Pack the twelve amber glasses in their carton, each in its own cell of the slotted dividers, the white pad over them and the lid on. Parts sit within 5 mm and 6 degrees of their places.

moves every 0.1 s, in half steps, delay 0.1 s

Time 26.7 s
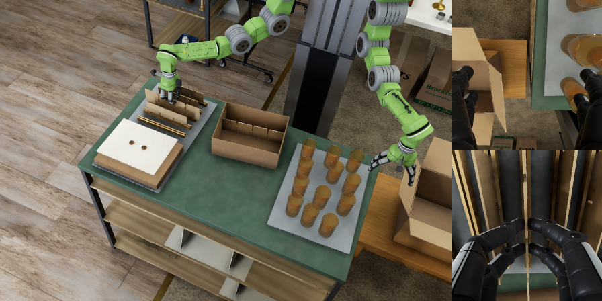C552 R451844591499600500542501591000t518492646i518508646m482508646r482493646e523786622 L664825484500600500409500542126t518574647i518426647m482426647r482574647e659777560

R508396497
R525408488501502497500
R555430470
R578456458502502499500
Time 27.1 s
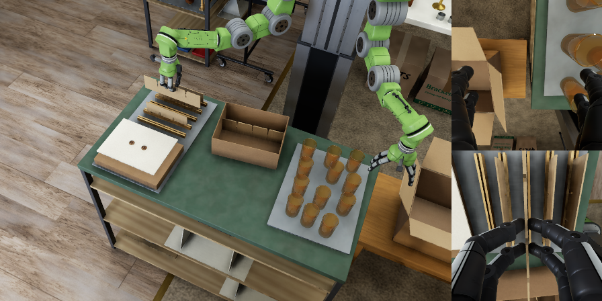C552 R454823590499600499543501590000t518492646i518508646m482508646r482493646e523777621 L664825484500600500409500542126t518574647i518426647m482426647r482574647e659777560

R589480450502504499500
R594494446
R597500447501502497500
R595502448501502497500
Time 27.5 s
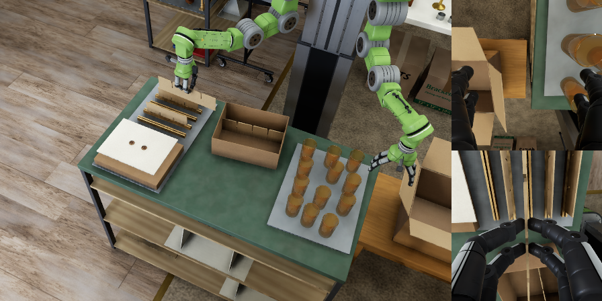C552 R474818578499600500545500589000t518492646i518508646m482508646r482493646e537778620 L664825484500600500409500542126t518574647i518426647m482426647r482574647e659777560

R594504449501504497500
R594504446
R594506446499502498500
R595508448499504498500
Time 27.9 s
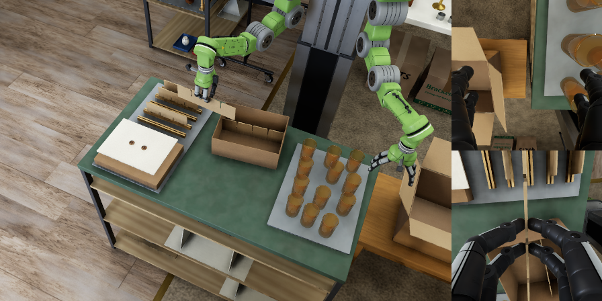C552 R495818566499600500547500588000t518492646i518508646m482508646r482493646e547780619 L664825484500600500409500542126t518574647i518426647m482426647r482574647e658777559

R595510448
R592512448
R591514449499502498500
R590512451499504498500
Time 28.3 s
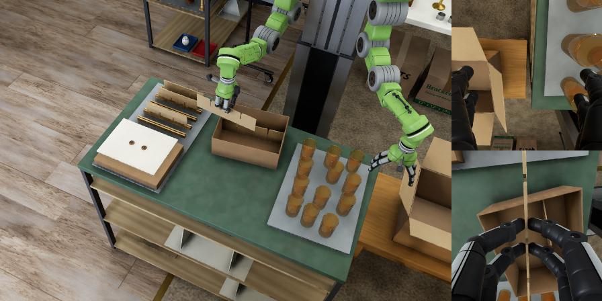C552 R515821554499600501549500587000t518492646i518508646m482508646r482493646e553784617 L665825484500600500409500542126t518574647i518426647m482426647r482574647e658777560

R587512454
R573510461499502498500
R553508472
R532504483
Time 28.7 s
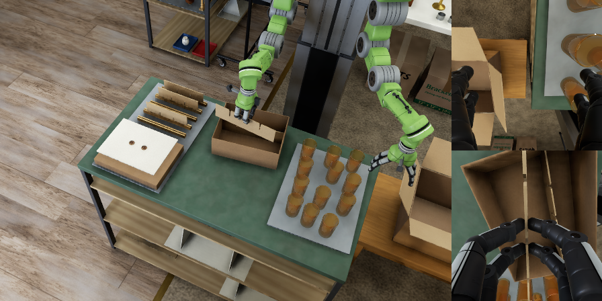C552 R533824544499600501550500586000t518492646i518508646m482508646r482493646e557786613 L665825484500600500409500542126t518574647i518426647m482426647r482574647e658778560

hold
hold
R498498504499502498500
hold
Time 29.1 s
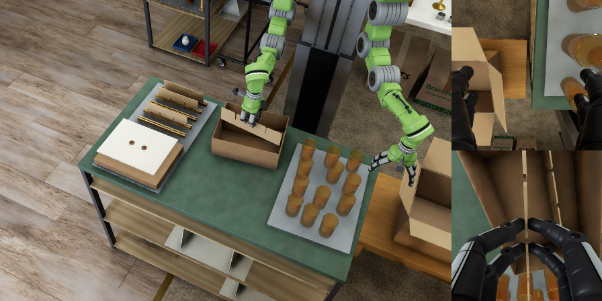C552 R535824543500600500551500586000t518492646i518508646m482508646r482493646e557786612 L665825484500600500409500542126t518574647i518426647m482426647r482574647e659778560

hold
hold
R499500503
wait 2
R498500504500498500500
R496504505
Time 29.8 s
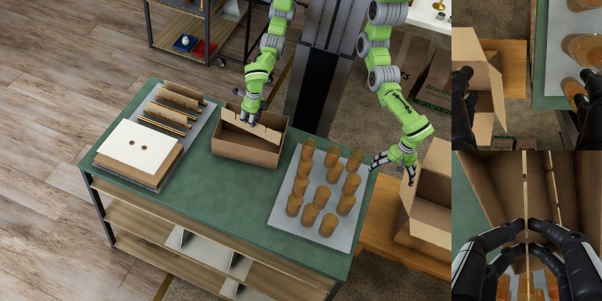C552 R535824543500600500551500586000t518492646i518508646m482508646r482493646e557787612 L665825484500600500409500542126t518574647i518426647m482426647r482574647e659777560

R496512505
R499518503500498500500e499506503
R499520503500486500500e499504503
R499520503500474500500e499506503
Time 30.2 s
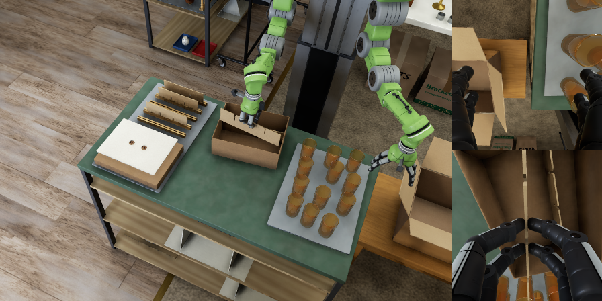C552 R535827543500600500549500587000t518492646i518508646m482508646r482493646e557788613 L665825484500600500409500542126t518574647i518426647m482426647r482574647e659777560

R499518503498468501500e499506503
R499518503498470501500e501506504
R499526503500482500500
R499536503
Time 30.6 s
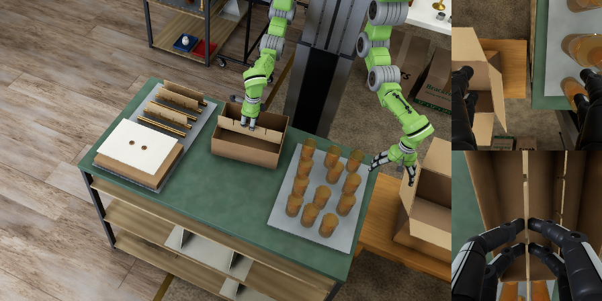C552 R535831543500600500530500595000t518492646i518508646m482508646r482493646e557789614 L665825484500600500409500542126t518574647i518426647m482426647r482574647e659777560

R499544503
R499550503
R499550503497500499500
R499548503
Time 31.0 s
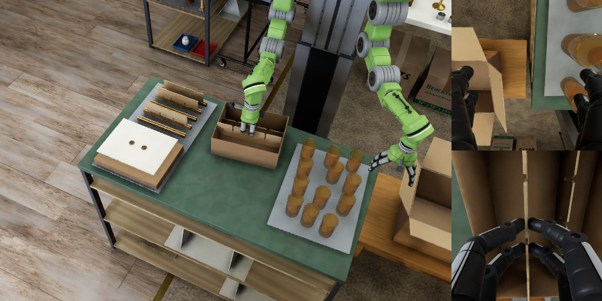C552 R535841543500600501528499596000t518492646i518508646m482508646r482493646e558793615 L665825484500600500409500542126t518574647i518426647m482426647r482574647e659777560

R499538503
R501526502
R499518503
R499512503
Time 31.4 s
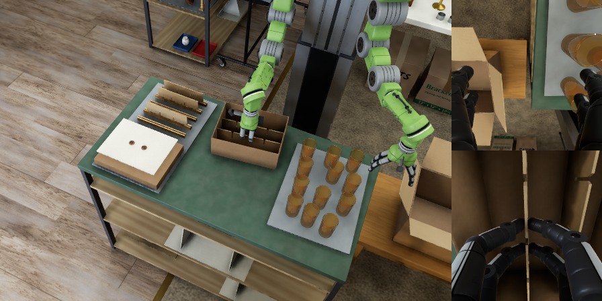C552 R535850543500600500528500596000t518492646i518508646m482508646r482493646e558797616 L665825484500600500409500542126t518574647i518426647m482426647r482574647e659777560

R499506503
hold
hold
Rt500503499i500496498m500495498r500506497
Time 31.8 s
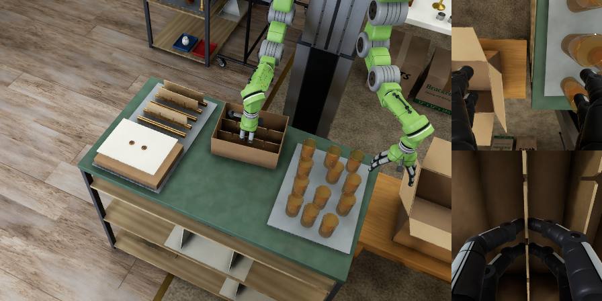C552 R535851543500600500528500596000t518492646i518508646m482508646r482493646e558798616 L665825484500600500409500542126t518574647i518426647m482426647r482574647e659777560

Rt500501500i500499500m500498500r500502500
Rt500499500i500501500m500501500r500499500
Rt500499500i500501500m500501500r500498500
Rt500498500i500502500m500502500
Rr500499500
Rr500499500
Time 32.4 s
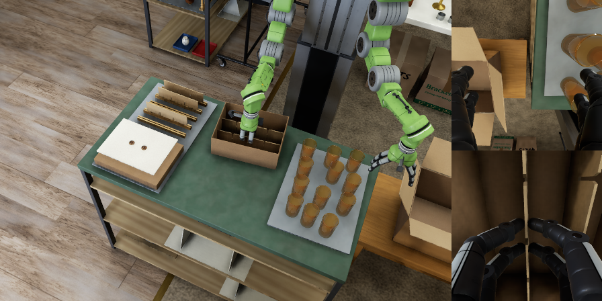C552 R535851543500600500528500596004t518490646i518510646m482510647r482491646e558798616 L665825484500600500409500542126t518574647i518426647m482426647r482574647e659777560

Rr500498500
Rt500499500i500501500m500501500
hold
hold
Rt500497500i500503500m500503500r500497500
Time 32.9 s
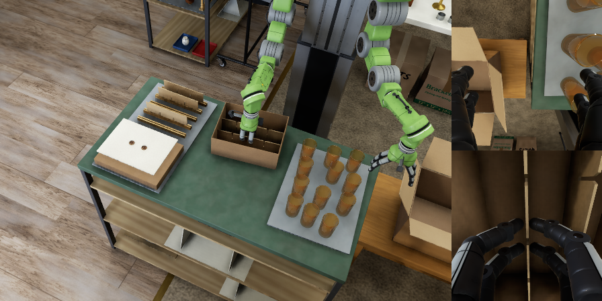C552 R535851543500600500528500596006t518489646i518511646m482511647r482489647e558798616 L665825484500600500409500542126t518574647i518426647m482426647r482574647e659777560

Rt500496500i500504500m500505500r500496500
Rt500496500i500504500m500504500r500496500
hold
hold
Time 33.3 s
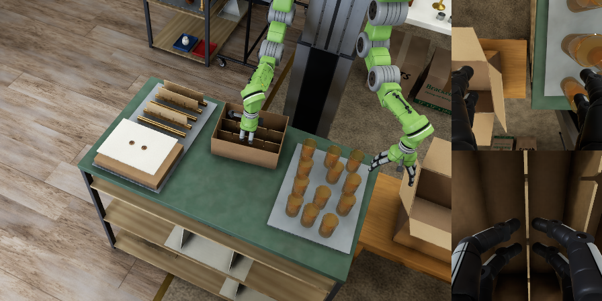C552 R535851543500600500528500596014t518485646i518515646m482515647r482485647e558798616 L665825484500600500409500542126t518574647i518426647m482426647r482574647e659777560

hold
R499476503
R499452503
R499432503
R492422506
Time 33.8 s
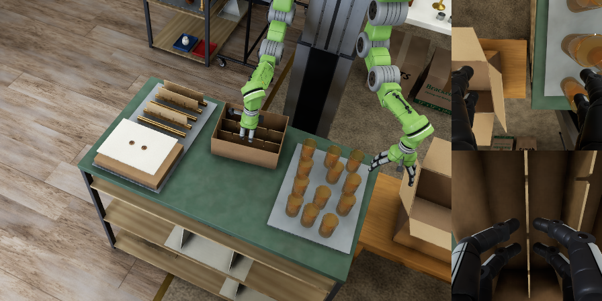C552 R535844543500600499528500596015t518485646i518515646m482515647r482485647e558795616 L665825484500600500409500542126t518574647i518426647m482426647r482574647e659777560

R463434517502502499500
R432454529502504499500
R412476537502504499500
R404488540501504502500
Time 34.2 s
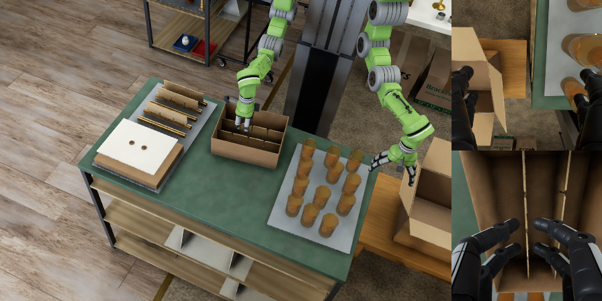C552 R527833546500600500529500596015t518484646i518515646m482515647r482484647e555790616 L665825484500600500409500542126t518574647i518426647m482426647r482574647e659777560

R403494541501504502500
R404496543501506502500
R404498543
R403502541500504500500
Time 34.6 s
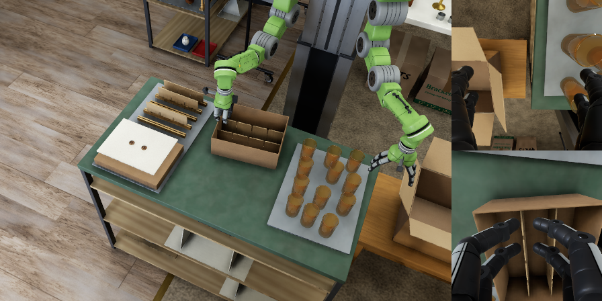C552 R503831556500600500533500594015t518484646i518515646m482515647r482484647e546787616 L664825484500600500409500542126t518574647i518426647m482426647r482574647e659777560

R403506541500506500500
R404506543499506503500
R405510542499504503500
R405514542501504502500
